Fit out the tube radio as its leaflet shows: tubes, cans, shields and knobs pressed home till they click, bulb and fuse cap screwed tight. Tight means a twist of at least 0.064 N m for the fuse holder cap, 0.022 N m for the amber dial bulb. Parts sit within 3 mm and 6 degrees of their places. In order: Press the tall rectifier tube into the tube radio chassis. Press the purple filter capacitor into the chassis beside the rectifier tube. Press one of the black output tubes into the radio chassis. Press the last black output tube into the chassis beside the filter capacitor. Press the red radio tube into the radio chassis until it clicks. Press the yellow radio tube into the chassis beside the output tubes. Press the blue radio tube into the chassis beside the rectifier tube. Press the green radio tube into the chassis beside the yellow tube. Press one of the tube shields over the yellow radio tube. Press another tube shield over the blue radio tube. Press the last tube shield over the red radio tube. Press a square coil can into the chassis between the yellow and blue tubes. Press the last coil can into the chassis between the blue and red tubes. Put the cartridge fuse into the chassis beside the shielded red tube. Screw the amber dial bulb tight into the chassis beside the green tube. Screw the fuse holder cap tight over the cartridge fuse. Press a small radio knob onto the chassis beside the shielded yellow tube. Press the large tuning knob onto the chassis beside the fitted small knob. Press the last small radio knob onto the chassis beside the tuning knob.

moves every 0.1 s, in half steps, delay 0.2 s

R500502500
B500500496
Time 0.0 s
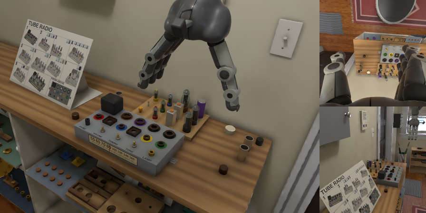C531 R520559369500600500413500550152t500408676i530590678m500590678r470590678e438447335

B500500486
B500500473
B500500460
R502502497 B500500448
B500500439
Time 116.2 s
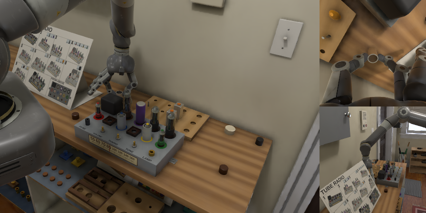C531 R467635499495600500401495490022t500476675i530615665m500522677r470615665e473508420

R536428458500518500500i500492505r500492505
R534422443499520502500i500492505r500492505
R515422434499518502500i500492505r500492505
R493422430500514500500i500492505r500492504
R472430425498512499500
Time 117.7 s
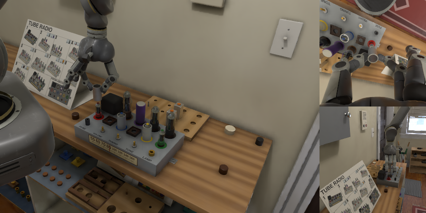C531 R454608452494600501402494521022t500477675i530598675m500522677r470594676e466464389

R500502500
R500504500
hold
hold
hold
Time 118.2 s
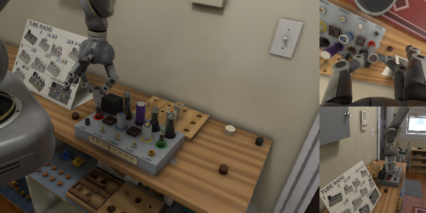C531 R454608452494600501402494520022t500477675i530598675m500522677r470594676e466464389

R500508500501500498500
R502512501
R500512500
R502510501
R502508501
R500512500
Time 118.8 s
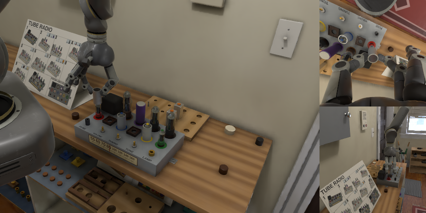C531 R454610452495600501402495520022t500477675i530598675m500522677r470594676e466465391

R500532500
R500550500
R498550499
R500538500
R500524500
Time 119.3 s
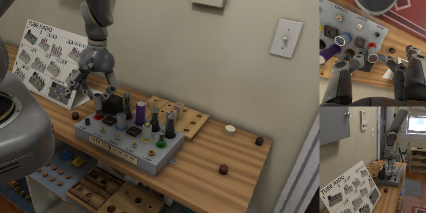C531 R455618452495600501402495520022t500477675i530598675m500522677r470594676e467470396

R501518498
R500514500
R500512500
R500512500
R500512500
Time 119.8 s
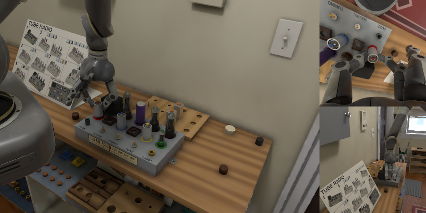C531 R454624452495600501402495521022t500477675i530598675m500522677r470594676e468473399

R500508500
hold
hold
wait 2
R500510500
R500516500
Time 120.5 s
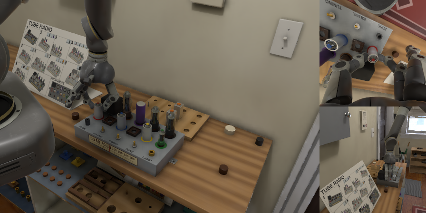C531 R454625452495600501402495520022t500477675i530598675m500522677r470594676e468474400

R501520498
R501524498
R498522499
hold
R498510499
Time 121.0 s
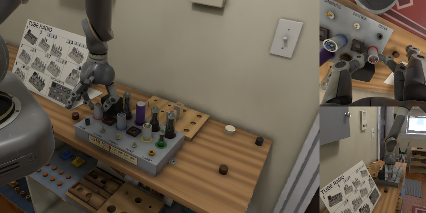C531 R455626452495600502402495520022t500477674i530598675m500523677r470594676e468474401

R499502498
R499496498
R498492499
R498492499
hold
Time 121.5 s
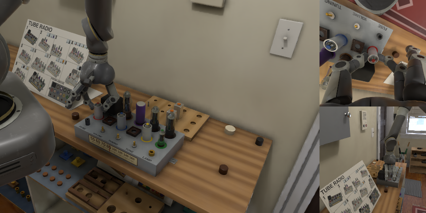C531 R455626452495600501402495520022t500477675i530598675m500522677r470594676e468474400

hold
R500498500t500514495m500479492
R500502500t500501500m500499500
Rt500498500m500501500
Rt500497500m500502500
Rt500497500m500503500
R500498500t500495500i500508496m500505500r500509496
R501484498t500494500i500515491m500505500r500519490
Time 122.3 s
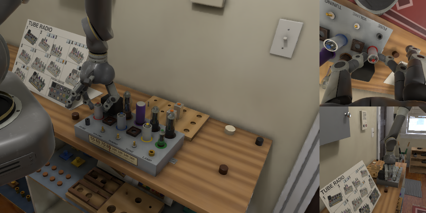C531 R454626452495600501402495520029t500473675i530598675m500525678r470594676e468474401

R502468499i500515491r500518490
R509450496500504500500i500511492r500516490
R522436495500508500500i500510492r500513490
R547428496500512500500i500508493r500511492
R568428499500514500500i500509492r500508494
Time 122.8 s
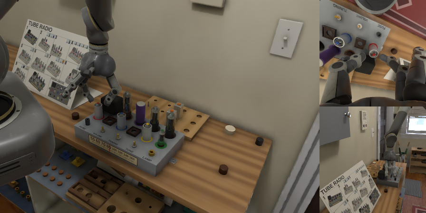C531 R457614452496600502403495523039t500468675i530615665m500530678r470616664e467467392

R585442506502516501500i500506495
R595460514502516501500r500501499
R603482525500514500500i500502498
R605502532500512500500
R603516535502512499500r500502498
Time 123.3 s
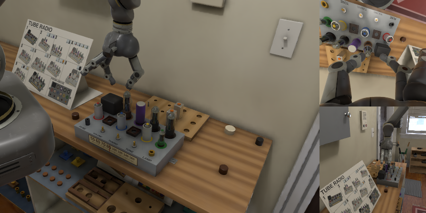C531 R480600454496600504407495537039t500468675i530624657m500530678r470623658e474463382

R603522533502510499500
R601528534502508499500
R601534534503510497500
R599538534503510497500
R592540534502508499500
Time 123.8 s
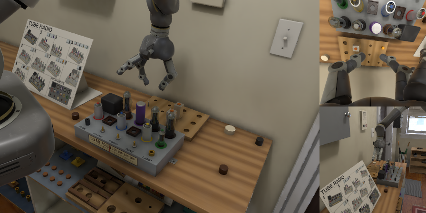C531 R512607465497600506411495546040t500467675i530624657m500530678r470622659e487477387

R583548530502506499500
R568554524503506497500
R540550514
R515540506
R501524502502500499500
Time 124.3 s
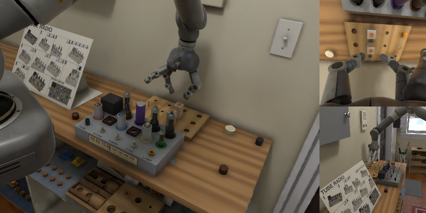C531 R529618471498600507414495551040t500467675i530624657m500530678r470622659e496494393

hold
R498504499
hold
hold
hold
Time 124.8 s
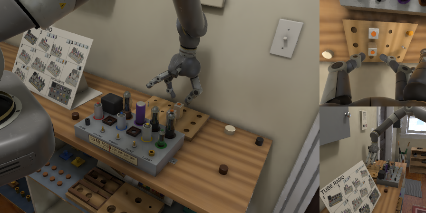C531 R529621471498600508414495551040t500467675i530624657m500530678r470622659e497496394

R499518502
R499536502
R499542502
R502536501
R500524500
hold
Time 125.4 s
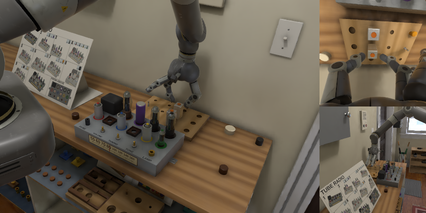C531 R529628472498600508414494551040t500467675i530624657m500530678r470622659e498501396

hold
hold
Rt500504500m500496500r500502498
hold
Rm500496500
Rt500503500m500496500
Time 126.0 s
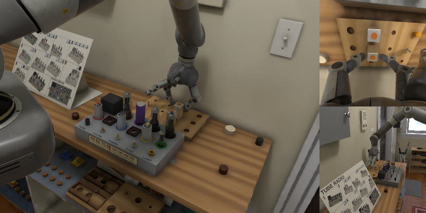C531 R529630472498600508414495551037t500469675i530624657m500529678r470622659e498501396

Rt500503500m500496500
Rt500503501m500496501
Rt500503501m500496500
Rt500499500m500499499
Rt500508497i500498502m500486494r500501499
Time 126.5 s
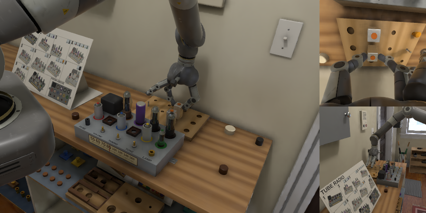C531 R529630472498600508414495551028t500473676i530624657m500524679r470622660e498501396

Rt500516493i500496504m500473488r500498502
Rt500523491i500493506m500466484r500494505
Ri500492506m500468485r500492506
R501492498i500492506m500468485r500491507
R500478500i500492506r500493505
